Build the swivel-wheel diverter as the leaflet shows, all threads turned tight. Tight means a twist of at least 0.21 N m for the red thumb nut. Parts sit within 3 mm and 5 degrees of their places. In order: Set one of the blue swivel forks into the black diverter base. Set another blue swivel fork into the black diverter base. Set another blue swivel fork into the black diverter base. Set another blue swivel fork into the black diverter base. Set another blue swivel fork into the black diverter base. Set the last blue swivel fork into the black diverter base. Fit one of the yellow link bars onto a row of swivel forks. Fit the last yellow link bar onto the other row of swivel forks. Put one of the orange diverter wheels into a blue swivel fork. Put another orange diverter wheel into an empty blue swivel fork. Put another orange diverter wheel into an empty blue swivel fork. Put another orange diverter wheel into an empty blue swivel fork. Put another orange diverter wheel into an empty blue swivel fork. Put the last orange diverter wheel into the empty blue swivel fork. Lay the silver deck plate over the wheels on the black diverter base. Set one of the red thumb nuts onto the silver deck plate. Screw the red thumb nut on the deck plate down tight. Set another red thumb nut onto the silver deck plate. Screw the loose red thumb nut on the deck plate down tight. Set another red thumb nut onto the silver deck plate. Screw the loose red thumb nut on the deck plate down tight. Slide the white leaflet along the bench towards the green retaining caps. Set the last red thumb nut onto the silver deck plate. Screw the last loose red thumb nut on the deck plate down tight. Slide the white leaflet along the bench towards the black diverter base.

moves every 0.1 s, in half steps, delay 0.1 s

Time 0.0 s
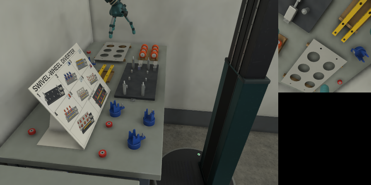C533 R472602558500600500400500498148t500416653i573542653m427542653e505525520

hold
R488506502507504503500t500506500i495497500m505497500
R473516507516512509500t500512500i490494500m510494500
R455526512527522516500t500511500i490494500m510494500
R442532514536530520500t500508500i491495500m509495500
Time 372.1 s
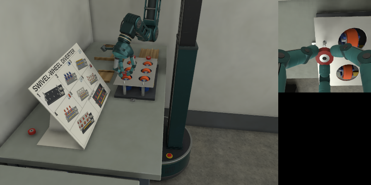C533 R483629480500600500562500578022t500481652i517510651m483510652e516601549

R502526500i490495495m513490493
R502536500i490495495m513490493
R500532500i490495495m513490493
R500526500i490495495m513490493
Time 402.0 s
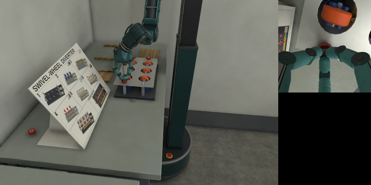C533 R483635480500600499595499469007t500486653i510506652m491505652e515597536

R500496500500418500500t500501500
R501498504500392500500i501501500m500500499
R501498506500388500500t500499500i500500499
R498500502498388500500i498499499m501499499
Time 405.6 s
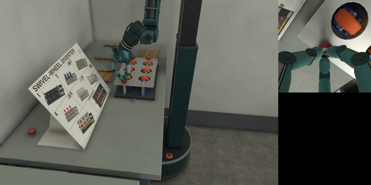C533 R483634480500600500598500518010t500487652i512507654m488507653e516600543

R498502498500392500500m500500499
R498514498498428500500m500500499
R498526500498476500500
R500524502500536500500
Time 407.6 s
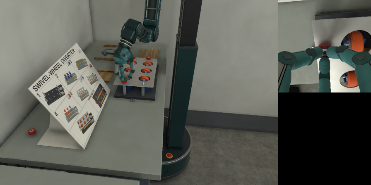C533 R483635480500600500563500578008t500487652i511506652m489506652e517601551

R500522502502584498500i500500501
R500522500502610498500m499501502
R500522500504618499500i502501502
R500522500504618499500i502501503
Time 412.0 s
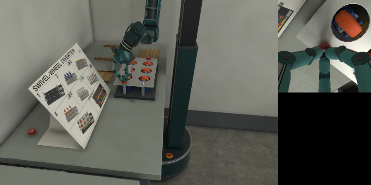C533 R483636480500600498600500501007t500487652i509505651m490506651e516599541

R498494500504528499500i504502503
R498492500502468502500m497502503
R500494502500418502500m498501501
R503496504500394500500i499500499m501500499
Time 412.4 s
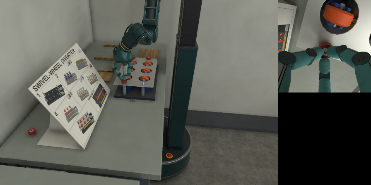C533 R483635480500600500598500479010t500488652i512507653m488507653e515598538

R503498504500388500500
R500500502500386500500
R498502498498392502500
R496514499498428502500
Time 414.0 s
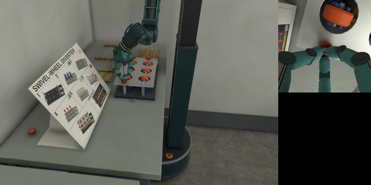C533 R483635480501600500598499479009t500487652i512507654m489506654e515598537

R501498504500388502500i499499498
R500500502500386500500
R498502498498392500500
R498514498498428500500
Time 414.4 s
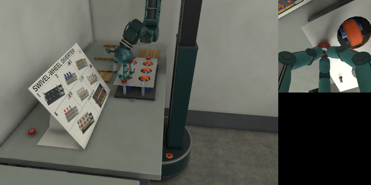C533 R484634481500600501583499556008t500488652i511507652m489506653e517601548

R498526500498476500500
R500524502500536500500
R500522502502584500500i500500501
R500522500504610497500
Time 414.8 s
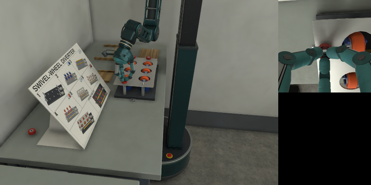C533 R483636480500600498569501572008t500487652i511506651m489506651e517601551

R500522500504618499500m499501502
R500522500502618500500i502501502
R500522500502612500500m498501502
R500520500504576499500i503502503m496502503
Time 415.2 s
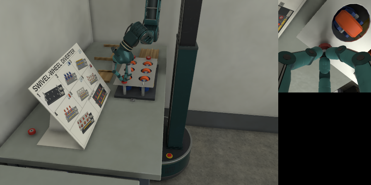C533 R483636480500600499600500501006t500487652i509505651m491505651e516599541

R500520502504534499500i504502504
Rt500499501i505503504m494503504
Rm493504504
R500518502t500496501i509505505m491505504
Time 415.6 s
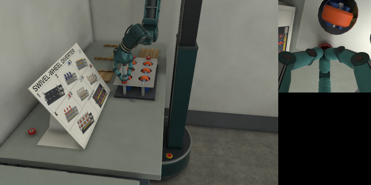C533 R483636480500600499595500469003t500488652i508505651m492505651e515597536

R500506502t500489501i515509505m484509504
R500492502502498500500t500481500i523513504m477513503
R500490500502460500500t500486500i525514503m476514503
R502494500502418502500t500495500i514508500m491505500
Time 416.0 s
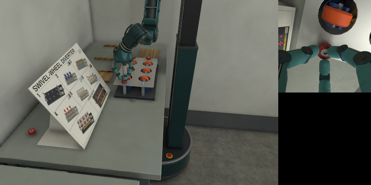C533 R483635480500600499595500470027t500477653i518510654m481511653e515597536

R503498504500394502500t500501500i499499499m503499499
R501498504498388500500t500502500i493496499m507496499
R498500502498386500500i493496499m505497499
R498502500500392500500
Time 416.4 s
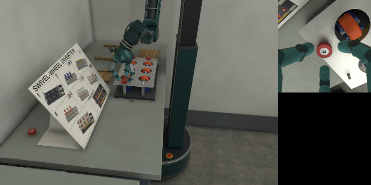C533 R483634480500600500593500538042t500472653i527516654m474515653e517600546

R498512498500428500500
R498520498
R500522502
R502514502498500500500
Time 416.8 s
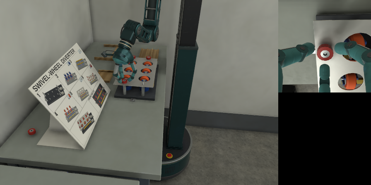C533 R483636480500600500561500579038t500473653i523514653m476514653e517602551

hold
R500502500500500500500
hold
hold
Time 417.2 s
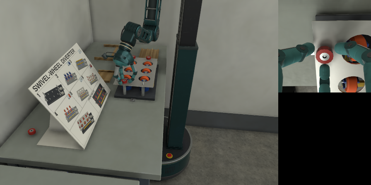C533 R483638480500600500561500579038t500473653i523514653m476514653e517602552

Rt500502500i497498500m503499500
Rt500508500i492495500m507496500
Rt500510500m509495500
Rt500508497i489494495m511494495
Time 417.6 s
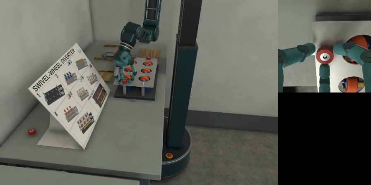C533 R483638480500600500561500579031t500476653i520512653m479512653e517602552

Rt500518490i476486484m523486485
Rt500528482i466480472m534481473
R500500500500504500500t500522488i472484480m527484481
R500498502500528500500
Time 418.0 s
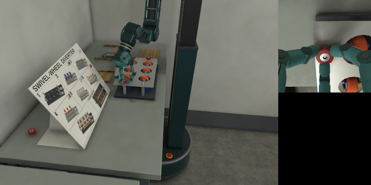C533 R483639480500600500561500579021t500481651i516509652m483510652e517602552

R500498502500558500500
R500498500500576500500t500523488i471483480m529483480
R502498500500582500500t500525485i468482475m533481475
R502498500500582502500t500528483i465480472m536479472
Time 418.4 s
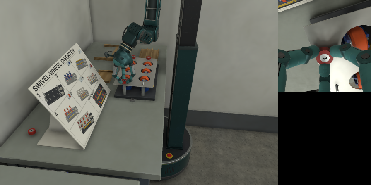C533 R483639480500600500585500553021t500482651i516509651m483510652e517601550

R502498500500580500500t500529481i464479469m537479469
R500498498500568500500t500529482i464479470
R500498498500552500500
R500496498500530500500
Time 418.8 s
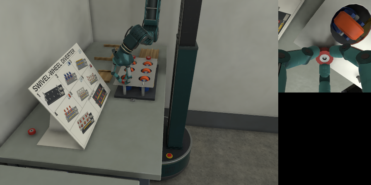C533 R483639481500600500600500502020t500482651i515509651m483510651e516599542

R499498496500514500500
R499498496
hold
hold
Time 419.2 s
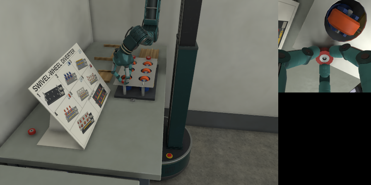C533 R483639481500600500599500489020t500482651i515509651m483510652e516599540

R499498496500508500500
R499496496500518500500
R501496496500528500500
R499498496500534500500
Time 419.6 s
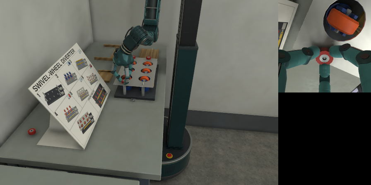C533 R483639481500600500599500484020t500482651i515509651m483510652e516599539

R499498496500526500500
hold
hold
R499498494t500523487i470484478m532482477
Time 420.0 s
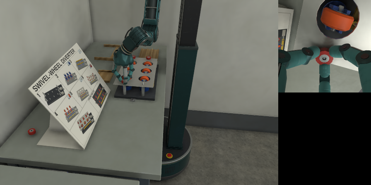C533 R483639481500600500595500469020t500482651i515509651m482510652e515598537

R499498494498500500500t500509496i487493494m514492494
R499498494498494500500t500499500i500500501m500500501
R499498494500484500500t500499500i501500500m499500500
R501500494500452498500t500499499i501500499m499501499
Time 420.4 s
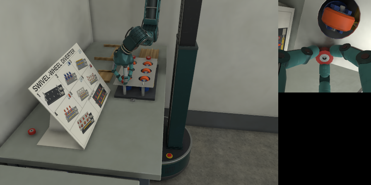C533 R483638481499600500596501473023t500480651i517510653m481511653e515598538

R501500496500418498500t500499500i501500499m499501499
R500500498500400500500t500497500i502501499m497502500
R500500500500398500500
R500500502500398500500t500499500i501500499
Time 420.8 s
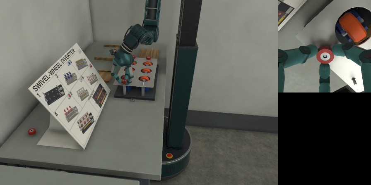C533 R483638480500600501595500530029t500478651i520511652m479512652e517600544

R498500500498404500500i500500499
R498500500498440500500i501500500
R498500500498478500500t500498501i502501501
Rt500497501i503502501m499501500
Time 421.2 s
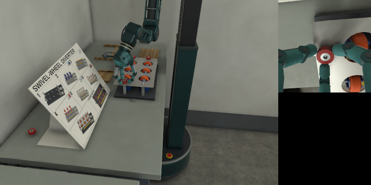C533 R483638480500600500566500576031t500477651i520512651m478513652e517602552

R500500500500500500500
Rt500498500
Rt500502500i498499500m502499500
Rt500508500i493496500m507496500
Rt500511500i490494500m510494500
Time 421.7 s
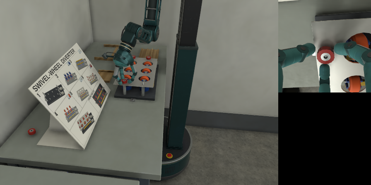C533 R483638480500600500565500576035t500474652i522513652m477513652e517602552

Rt500507497i490494496m510494496
Rt500516490i477487485m523487485
Rt500527482i465480471m534480471
R500498500500504500500t500529481i463479468m536479469
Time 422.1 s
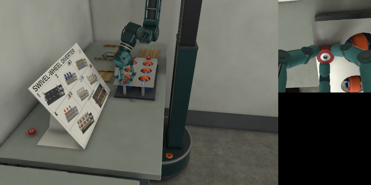C533 R483639480500600500565500576022t500482651i517510652m483510652e517602552

R500498502500532500500t500527483i463479469m535480471
R501496504500562500500
R501496504500576500500
R501498504500578500500
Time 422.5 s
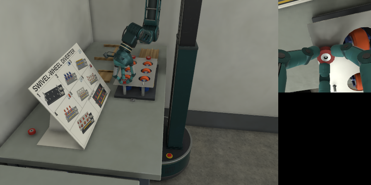C533 R483639480500600500580500560020t500483650i517510652m484509651e517601550

R503496504500568500500
R504496499498554500500i466480471m537479470
R503498495500532500500
hold
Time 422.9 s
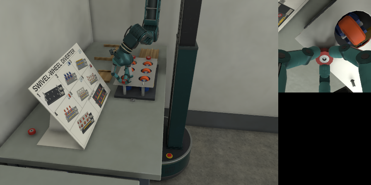C533 R483639481500600500598500519020t500483650i514508651m481511652e517600545

hold
Rt500520489i474485481m530482480
R503496495t500507497i490494495m512493495
Rt500499500i501500500m500500501
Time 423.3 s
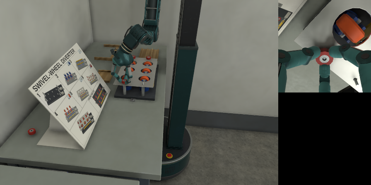C533 R483639481500600500599500515020t500483650i515508651m481511652e517600544

Rt500499500m499500500
Rt500499499i501500499m499501499
Rt500499499i500500499m498501499
Rt500498499i501501499m497502499
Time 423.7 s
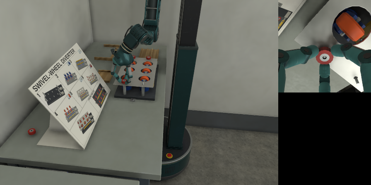C533 R483638481500600500599500513026t500480651i518510652m480512652e517600544

Rt500498500m498501500
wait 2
Rt500501500
hold
R500498500
R500488500
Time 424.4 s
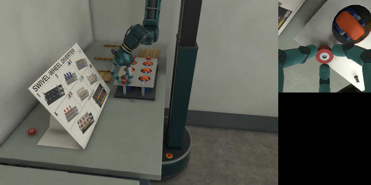C533 R483638480500600500599500513030t500478650i519511651m478513652e517600544

R500476500
R500470500t500499500i501501500
R500470500t500497501i503502501m499500500
R500480502t500496501
